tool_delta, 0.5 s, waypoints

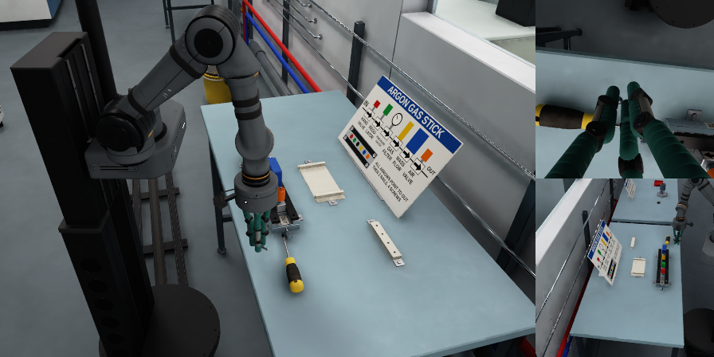R -26 792 808, 1 100 -1, -89 1 45, 13. Base. Camera 846, 0 59 81, 100 0 0

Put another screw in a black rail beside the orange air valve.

R500499501500500500498 B503486500
